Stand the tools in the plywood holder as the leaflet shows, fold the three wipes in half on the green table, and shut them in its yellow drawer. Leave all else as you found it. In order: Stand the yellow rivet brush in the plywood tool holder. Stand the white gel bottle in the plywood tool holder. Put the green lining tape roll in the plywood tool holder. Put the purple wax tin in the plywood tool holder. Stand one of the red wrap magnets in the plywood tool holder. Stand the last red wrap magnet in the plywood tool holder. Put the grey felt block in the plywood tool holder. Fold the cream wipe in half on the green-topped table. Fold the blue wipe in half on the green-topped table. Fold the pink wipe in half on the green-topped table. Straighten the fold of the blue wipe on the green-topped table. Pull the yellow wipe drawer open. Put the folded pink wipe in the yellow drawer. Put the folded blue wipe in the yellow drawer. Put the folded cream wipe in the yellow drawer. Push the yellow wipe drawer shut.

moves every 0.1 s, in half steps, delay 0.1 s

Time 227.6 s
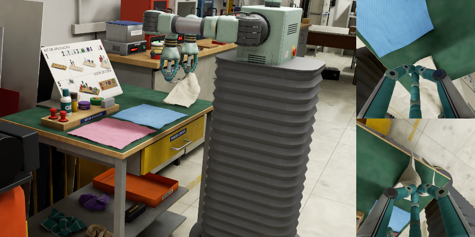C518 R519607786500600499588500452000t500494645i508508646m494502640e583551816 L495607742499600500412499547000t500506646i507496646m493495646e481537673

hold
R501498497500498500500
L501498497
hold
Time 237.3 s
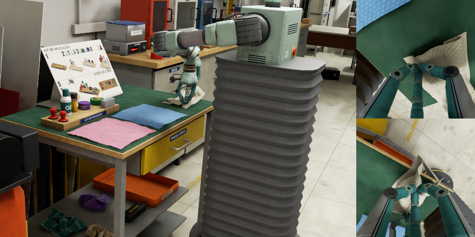C518 R525624790500600500588500453000t500494645i508508646m494502640e590561816 L519635747500600500412500547006t500520644i506504647m496505647e490558685

R501514478502502499500 L512498465t500491496i474507483
R502514480 L511498466499500498500
R503516482 L511500463
R503516482 L511500463
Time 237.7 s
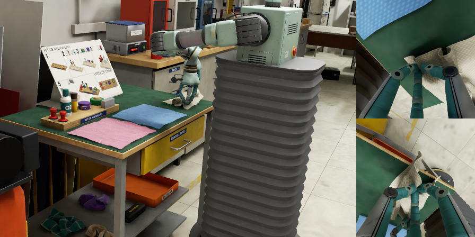C518 R525627787500600500588500452000t500494645i508508646m494502640e589563815 L521635742500600500412500547006t500520644i506504647m496505647e488558682

R503516482 L511500463
R503516482 L512500465
R504518484 L512500465
R504518484 L512500465
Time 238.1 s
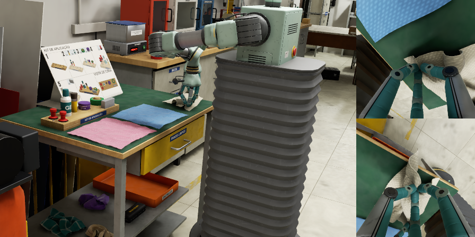C518 R525630784500600500588500452000t500494645i508508646m494502640e588565814 L523635737500600500412500547006t500520644i506504647m496505647e487559679

R504516484 L511498466
R504514484 L510498469
R504512486 L509498472
R505510488 L508500474
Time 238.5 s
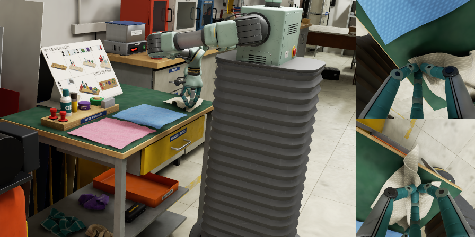C518 R525633782500600500588500452000t500494645i508508646m494502640e588567813 L524635731500600500412500547006t500520644i506504647m496505647e485559676

R502508492 L507500480
R502504492 L505500485
R501502495501500502500 L503498489
hold
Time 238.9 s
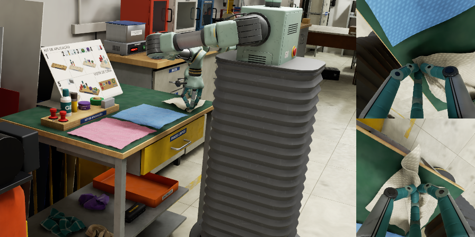C518 R526635781501600500588500452000t500494645i508508646m494502640e588568813 L526636728500600500412500548006t500520644i506504647m496505647e485560674

hold
L501498497
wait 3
Rt500497499i499496498m496504504
Rt500495499i507500501m492507505
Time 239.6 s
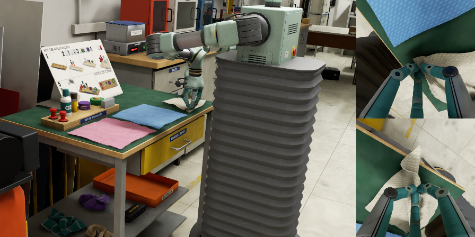C518 R526636780500600500588500452000t500494645i508508646m493502640e588569813 L526636728500600500412500547006t500520644i506504647m496505647e484560674

Rt500489504m492507505
Rt500486505i507502501m493506504
Rt500486504
Rt500487503
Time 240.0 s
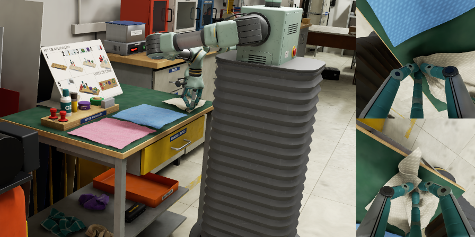C518 R526636780500600500588500452019t500481649i515509646m485509646e588569813 L526636728500600500412501547006t500520644i506504647m496505647e484560674

Rt500487502
Rt500487501m499500500
Rt500488501
Rt500488500
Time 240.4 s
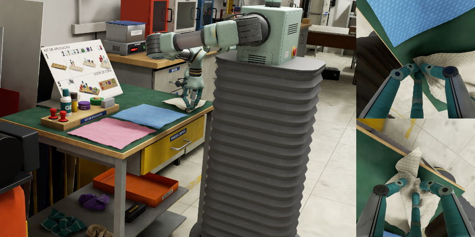C518 R526636780500600500588500452030t500467651i516509647m484509646e588569813 L526636728500600500412500547006t500520644i506504647m496505647e484560674

Rt500488500
Rt500489499
Rt500489499
Rt500489498
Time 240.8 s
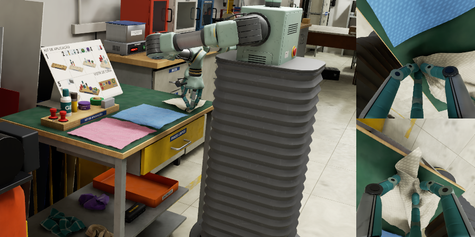C518 R526636780500600500588500452040t500453651i516509647m484509646e588569813 L526636728500600500412500547006t500520644i506504647m496505647e484560674

R501494497t500489498
R501486497t500489497
R501482497t500491498
hold
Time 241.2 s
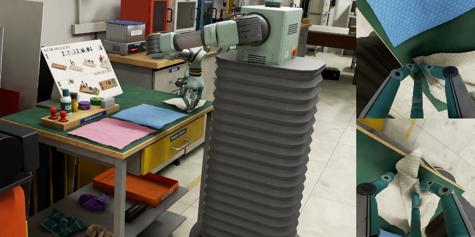C518 R526635780500600500588500452050t500438648i516509647m484509646e588568813 L526636728500600500412500547006t500520644i506504647m496505647e484560674

hold
hold
R501490497500498500500
R502480496500494500500
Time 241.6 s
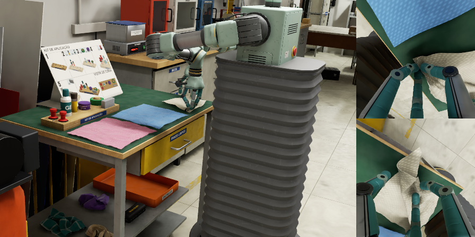C518 R526634780500600500588500452053t500434647i516509647m484509646e588568813 L526636728500600500412500547006t500520644i506504647m496505647e484560674

R510470494500490500500
R520466491500486500500
R535470484500482500500
R545478478500480500500
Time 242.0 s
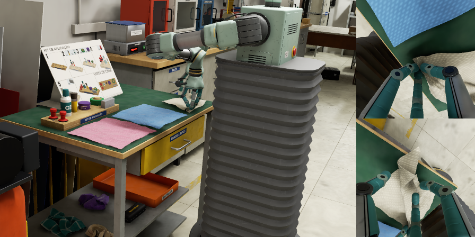C518 R528629780500600500590500457053t500434647i516509647m484509646e588565814 L526636728500600500412500547006t500520644i506504647m496505647e484560674

R550488474500480500500
R549494476500482500500
R539498480499484498500
R530498485499488498500
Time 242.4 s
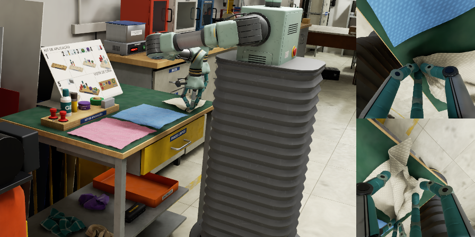C518 R536628776499600500595501468053t500434647i516509647m484509646e593563816 L526636728500600500412500547006t500520644i506504647m496505647e484560674

R517498490
hold
hold
hold
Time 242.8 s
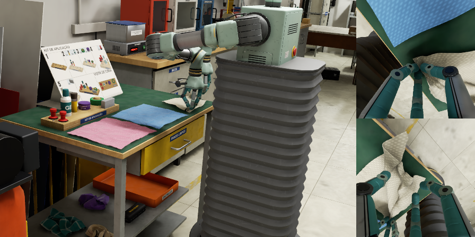C518 R538628775500600500596500472053t500434647i516509647m484509646e595563817 L526636728500600500412500547006t500520644i506504647m496505647e484560673

Rt500511500i496497500m505497500
hold
Rt500511500i496498500
Rt500506499m502499500
hold
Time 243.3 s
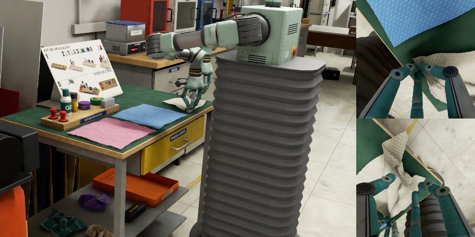C518 R538628775500600500596500472039t500445647i512507647m488507646e595563817 L526636728500600500412500547006t500520644i506504647m496505647e484560673

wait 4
R501504495
R502510492501502502500
R501520490501504502500
R500528488501506502500
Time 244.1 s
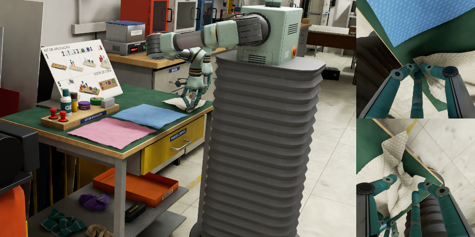C518 R538629775500600500596500471037t500448646i512507647m488507647e595564816 L526636728500600500412500547006t500520644i506504647m496505647e484560673

R502534487502508499500
R502534487502508499500
R502528487
R501522490500504500500
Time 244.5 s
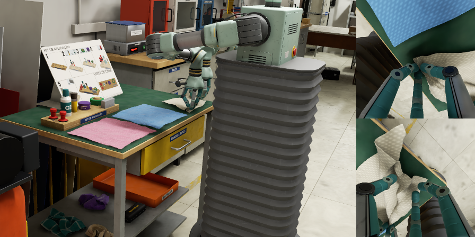C518 R538635773500600500594500467037t500448646i512507647m488507647e594568815 L526636728500600500412500547006t500520644i506504647m496505647e484560673

hold
hold
hold
hold
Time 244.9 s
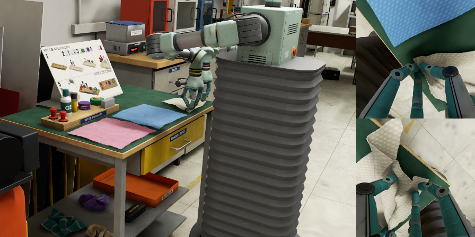C518 R538637772500600500594500466037t500448646i512507647m488507647e594570814 L526636728500600500412500547006t500520644i506504647m496505647e484560674

R502500496
R502504496
R501508497
R501510497
R501508497
